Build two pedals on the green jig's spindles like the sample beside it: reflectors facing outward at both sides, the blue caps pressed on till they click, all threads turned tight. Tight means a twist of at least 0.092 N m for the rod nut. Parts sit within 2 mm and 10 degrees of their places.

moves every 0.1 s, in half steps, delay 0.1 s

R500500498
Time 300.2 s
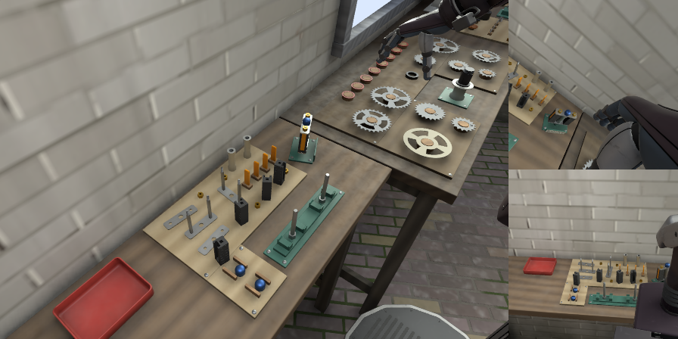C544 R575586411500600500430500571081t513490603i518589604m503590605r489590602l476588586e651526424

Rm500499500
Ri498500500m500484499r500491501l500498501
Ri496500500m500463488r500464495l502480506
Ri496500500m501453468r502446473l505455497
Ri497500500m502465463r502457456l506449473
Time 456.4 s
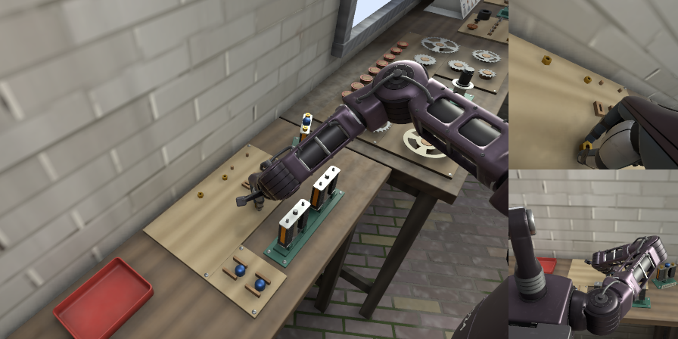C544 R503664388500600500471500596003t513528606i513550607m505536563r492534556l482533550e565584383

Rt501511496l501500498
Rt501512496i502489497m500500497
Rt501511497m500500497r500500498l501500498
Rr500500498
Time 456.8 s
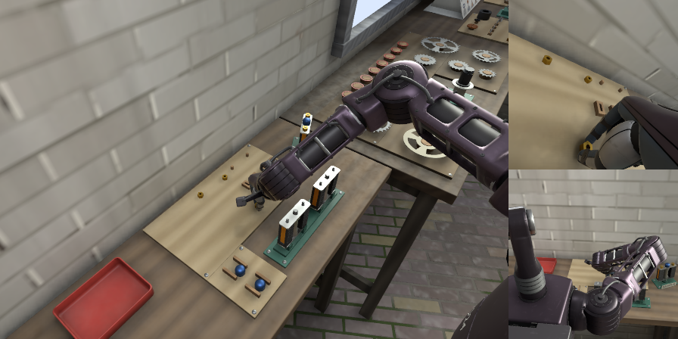C544 R503664388500600500471500596002t513529605i513550606m505537559r492534553l483533548e565584383

hold
R500494498m500500497r500500498l500500498
R501466498500498500500
R506430499
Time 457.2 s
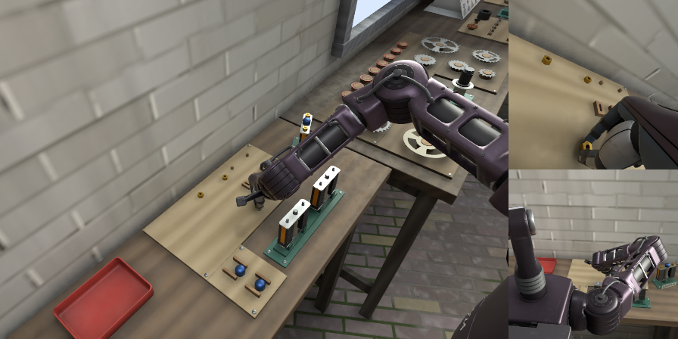C544 R503662388500600500471500596002t513529605i514550606m505537556r492534550l482533545e566583384

R520404497500492500500m500500498r500500498l500501498e540440512
R538396494500486500500e564432517
R566406493500476500500e596440521
R595420492500466500500m500501499r500501499l500501499e629456520
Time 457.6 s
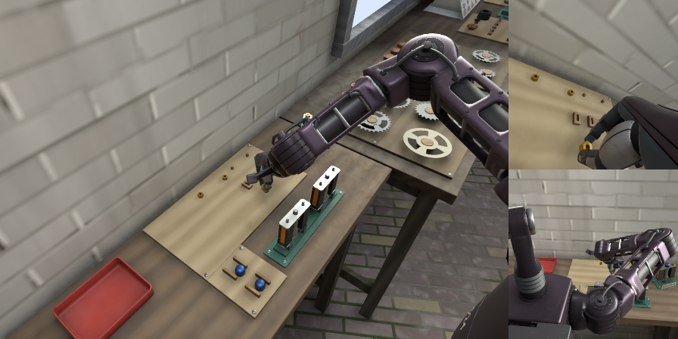C544 R508645388500600500464500593002t513529605i514550606m505537554r492534548l482534544e573573386

R622442491500456498500
R629464489500452498500
R606496487500460500500
R570520490500472500500t502511496r499501499e603552490
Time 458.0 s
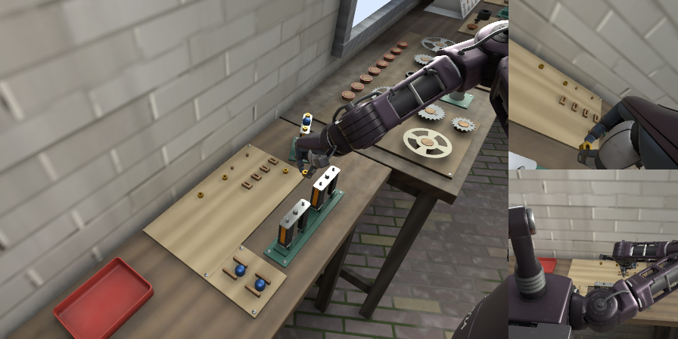C544 R532634386500600500439500579002t513529605i514550606m505538553r492535548l482535543e604569388

R531522494e552540495
R510512498
hold
hold
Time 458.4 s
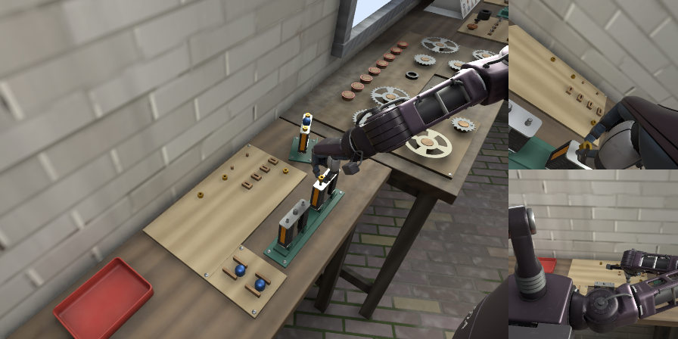C544 R538638385500600500432500574002t513529604i514550606m505538553r491536547l482535543e617576387

hold
R502500500
R502504500
R500508500
R500510500
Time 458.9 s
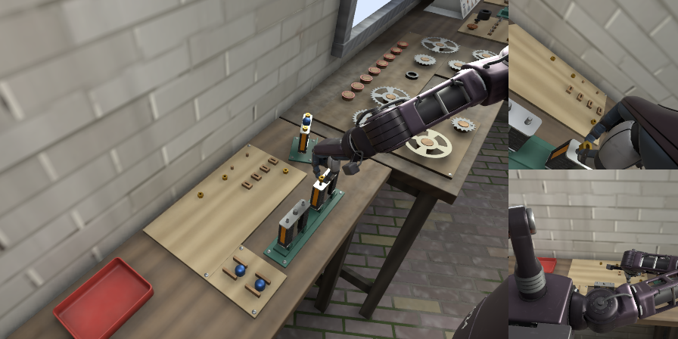C544 R539638385500600500432500574002t513529604i514550606m505538553r491536547l482535543e617576387

R500510498
R500510498
R500510498
R500506498
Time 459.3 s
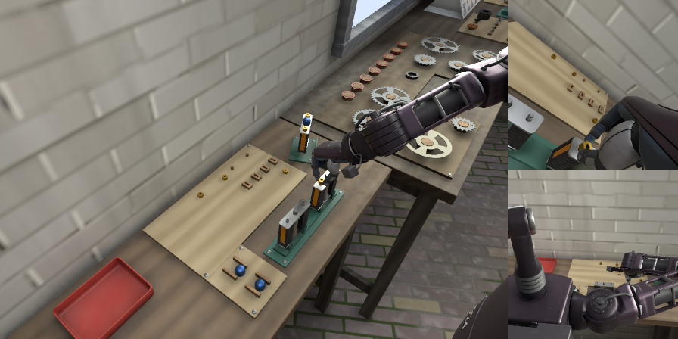C544 R538640386500600500433500574002t513529604i514550606m505538553r491536547l482535543e617577387

R500498498
R500498498
hold
hold
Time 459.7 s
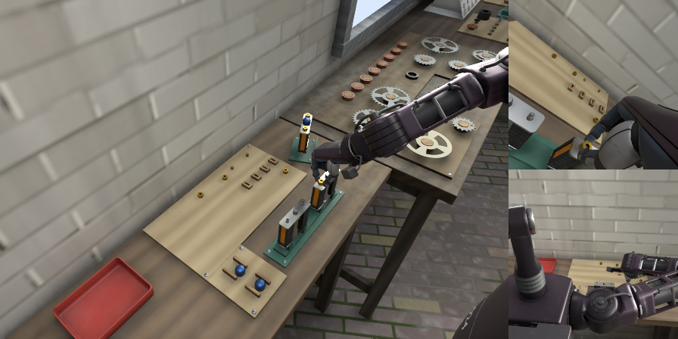C544 R538641386500600500433500574002t514529604i514550606m505538553r491536547l482535543e617577387

hold
hold
hold
hold
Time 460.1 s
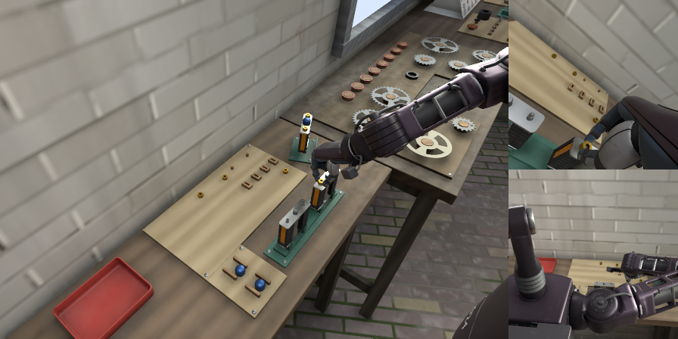C544 R538641386500600500433500574002t514529604i514550606m505538553r491536547l482535543e617577387

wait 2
Rt501510497i501490497
Rt500501499i500499499m500500501r500500501l500500501
Rt500495500i500505500m500500502r500499502
Rt498496500i502504500m500500503l500499502
Rt494498500i506502500r500500502
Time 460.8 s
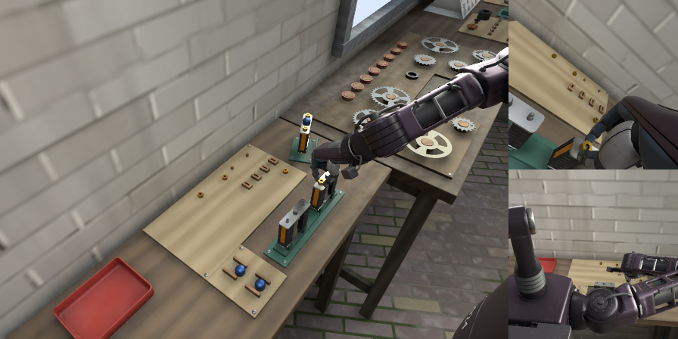C544 R538641386500600500433500574005t513527604i514551606m505538554r491535548l482535544e617577387

Rt491502500i509498500m500500502r500500502l501499502
Rt491505500i509496500
Rt495506500i505494500m500500501
Rt501508500i499492499m500500501r500500501
